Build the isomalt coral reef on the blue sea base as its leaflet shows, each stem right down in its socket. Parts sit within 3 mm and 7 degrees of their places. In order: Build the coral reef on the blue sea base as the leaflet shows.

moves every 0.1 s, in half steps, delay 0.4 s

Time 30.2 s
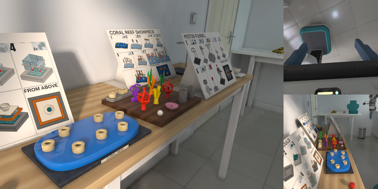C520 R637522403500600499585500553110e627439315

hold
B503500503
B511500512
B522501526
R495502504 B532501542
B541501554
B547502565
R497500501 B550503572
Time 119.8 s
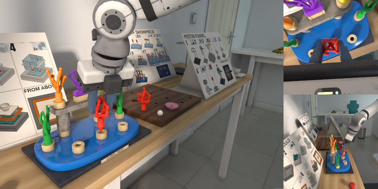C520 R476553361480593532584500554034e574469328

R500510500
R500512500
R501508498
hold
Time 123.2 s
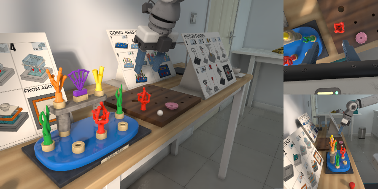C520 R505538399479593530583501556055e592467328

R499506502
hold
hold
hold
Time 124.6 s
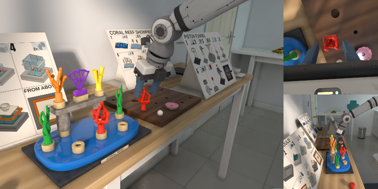C520 R503561410479593530582500557055e581469338

R500500500501500498460
R500500500500500500460
R500500500500500500460
R500500500500500500463
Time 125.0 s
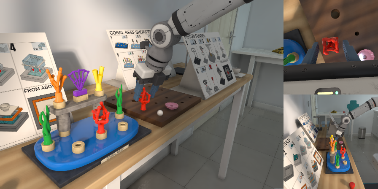C520 R503564411478593531582500557055e580469339

hold
hold
hold
hold
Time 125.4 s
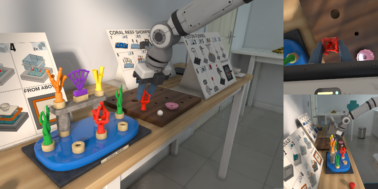C520 R503564411479593531582500557034e580469339

hold
R500486500
R500472500
R501452498
R499436497
R493410489
R484390476
R472386453
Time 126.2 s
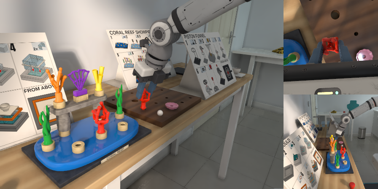C520 R503561411479593531582500557034e580469339

R461398432500502500500
R449418414
R443436401
R438452393
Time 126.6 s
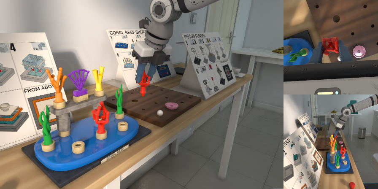C520 R502544409479593531582500557034e584468335

R436464389
R433482385497502501500
R432498384
R431520386
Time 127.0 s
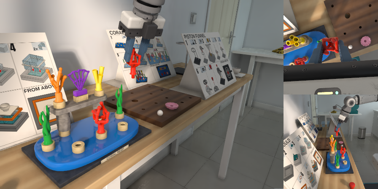C520 R492527393479593532583499556034e586467331

R435540391
R443568405
R456592422500502500500
R469608447
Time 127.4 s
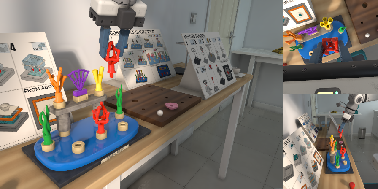C520 R479522370480593532584499555034e581468329

R482610468
R492586486
R499558495
R501526498
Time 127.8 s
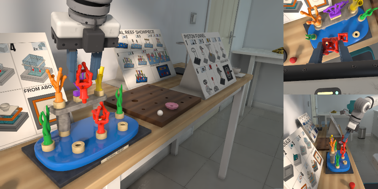C520 R468534351480593532584499554034e572470326

hold
hold
hold
hold
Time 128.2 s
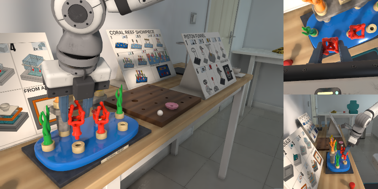C520 R465552346480593532584499554034e566471325

R500502500
R502506501499500502500
R502510501
R502510501
R500510500
R500510500
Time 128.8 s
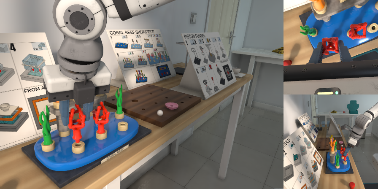C520 R466553346480593532584499554034e566471325

R500510500
R500512500
R500510500
R500510500
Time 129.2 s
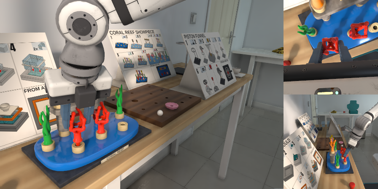C520 R466555346479593532584500554034e566471325

R500508500
hold
hold
R500504500498500499513
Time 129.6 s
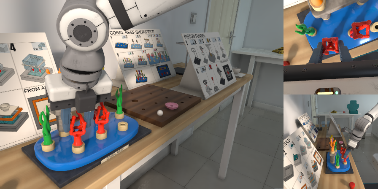C520 R466557346479593532584500554034e565472325

R500500500
hold
hold
hold
hold
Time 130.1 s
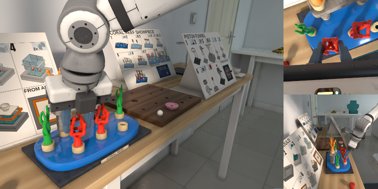C520 R466557346479592532584500554034e565472325

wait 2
R505486496
R508468491500500500520
R514446485
R518434485
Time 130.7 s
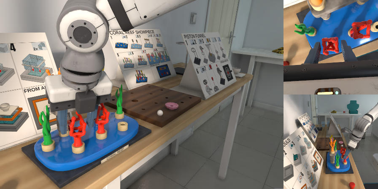C520 R466557346480593531584500554047e565472325

R537424501498498499500
R554422523495494497500
R572428550491488492500
R581440567484480488500
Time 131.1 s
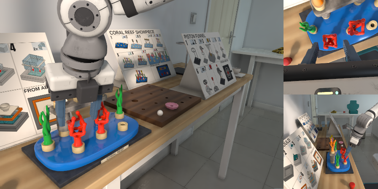C520 R468550344479593531584500554061e568471325

R584454581481474484500
R585466588483470485500
R581480595490470489500
R580494599497470493500
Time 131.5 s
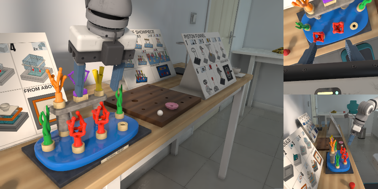C520 R479535350481595526581500559067e580468326

R578510603502470497500
R576524604501468498500
R576536599501468498500
R576546595503470499500
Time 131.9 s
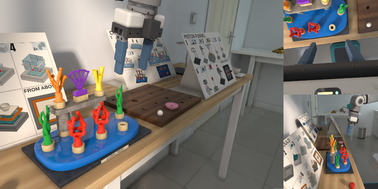C520 R496529368485598512567501574067e590467327

R577552590506470506500
R576558587509470512500
R576566583510472515500
R569574576509476517500
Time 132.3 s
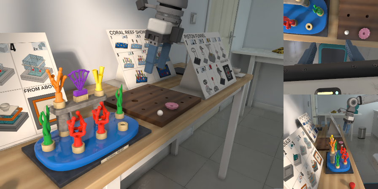C520 R511534388483598508549501587067e594466327

R553584567506484513500
R535588554505490508500
R515574533
R502552515
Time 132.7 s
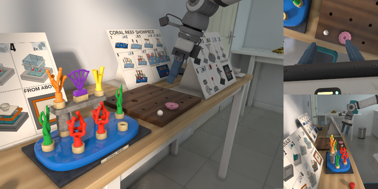C520 R526546404472596507530501596067e595466327

R497524505
R497510501
hold
hold
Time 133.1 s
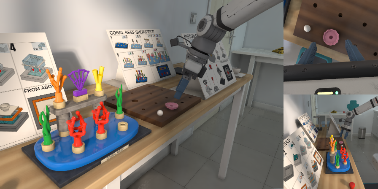C520 R532561414467594507523501597067e592467335

hold
R497510501
R492520502
R485534502
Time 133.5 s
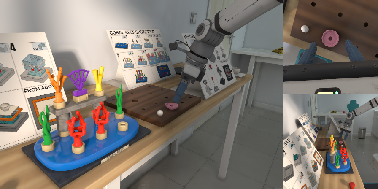C520 R531564414467594508523500597067e591467336

R485538502
R487534502
R490526501
hold
R497504501
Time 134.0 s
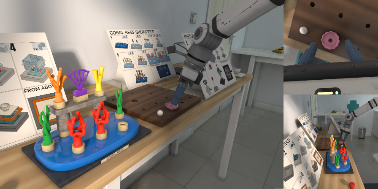C520 R530567414467594508523500597067e589468339

hold
R500500500500500500460
R500500500500500500460
R502500501500500500460
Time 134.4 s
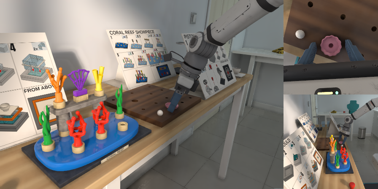C520 R528573414467594508523500597067e587468342

R502500501500500500460
R500500500500500500460
R500500500500500500490
R500500500500500500490
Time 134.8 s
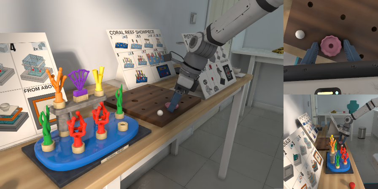C520 R528573414467594508523500597053e587468342

R500500500500500500490
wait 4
R500486500
R500472500
R499456497
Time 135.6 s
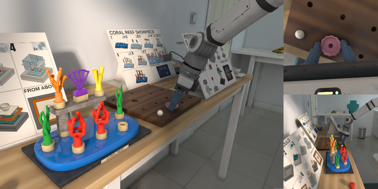C520 R528573414467594508523500597046e587468342

R493446491
R477426477
R460414457
R444410441
R434418430499500502500
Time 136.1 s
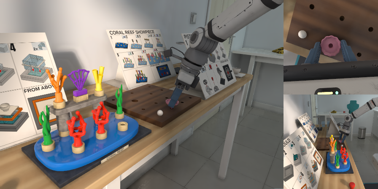C520 R528568414467594508523500597046e588468340

R428430422499502502500
R422446416
R416472410499502502500
R415502409497502501500
